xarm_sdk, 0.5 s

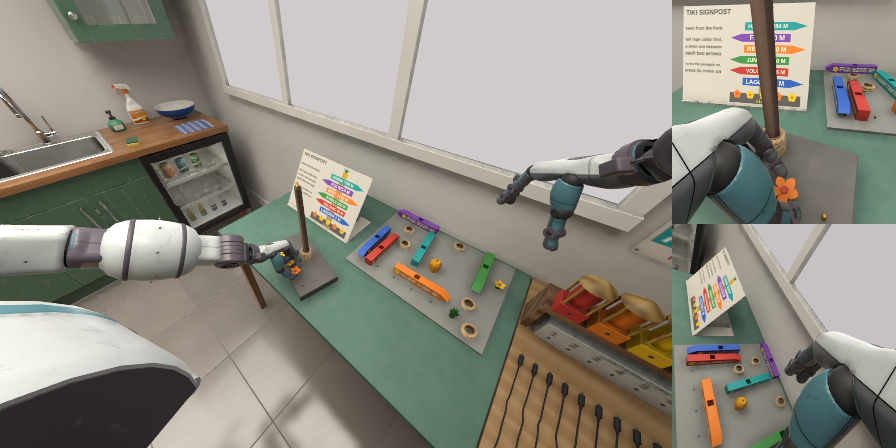R 623 -213 434, 0 -1 -100, 91 42 0, 119, tips 21 -14 152, 30 130 154, 6 130 155. L 530 355 71, 3 -49 -87, -100 -9 1, 19, tips 22 -30 153, 23 -84 154, 8 -56 79. Base. Head 22 43. Camera 134 31 752, 68 27 -68, 37 -93 0
right.set_servo_cartesian([622.6, -213.2, 434.1, -179.8, 0.4, 115.0])
right.set_gripper_position(850)
right.move_thumb(21.3, -13.6, 151.9)
right.move_index(29.9, 129.6, 153.6)
right.move_middle(5.8, 130.3, 154.5)
left.set_servo_cartesian([529.8, 355.0, 70.6, 179.1, -29.1, -84.4])
left.set_gripper_position(137)
left.move_thumb(22.1, -30.5, 153.0)
left.move_index(23.0, -84.0, 154.3)
left.move_middle(8.4, -56.1, 78.7)
base.move(0.0, 0.0, 0.0)
head.move(22.0, 42.9)

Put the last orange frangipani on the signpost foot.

right.set_servo_cartesian([622.5, -213.1, 434.1, -179.8, 0.4, 115.0])
right.move_thumb(21.2, -13.5, 151.9)
right.move_index(30.0, 129.5, 153.6)
right.move_middle(5.7, 130.2, 154.5)
left.set_servo_cartesian([529.8, 355.0, 66.6, 179.2, -29.1, -84.4])
left.set_gripper_position(29)
left.move_thumb(23.3, -43.3, 150.5)
left.move_index(24.7, -72.0, 151.5)
left.move_middle(8.4, -56.2, 78.7)
base.move(0.0, 0.1, 0.0)
